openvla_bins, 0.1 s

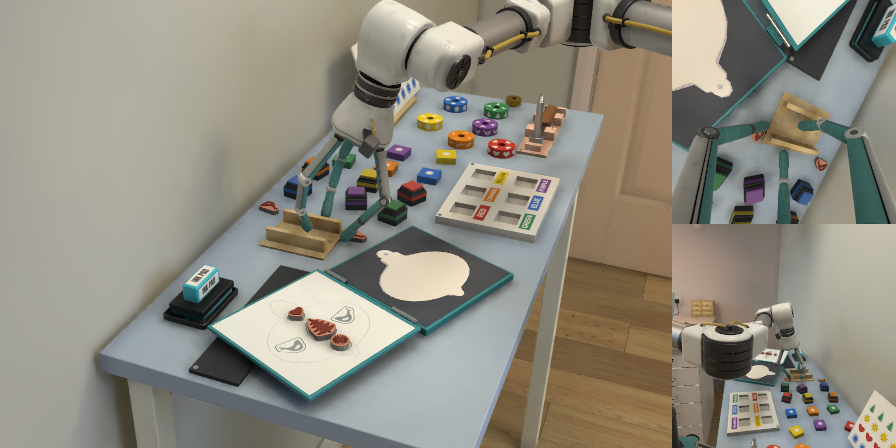R -13 -1 1252, -31 82 49, -84 -47 26, 50, tips 0 -31 200, 27 16 199, -27 16 199. Base. Camera 648, 0 -87 -50

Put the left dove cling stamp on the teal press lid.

131 127 130 128 128 128 72 128 128 128 128 128 128 128 128 128 128 128 128
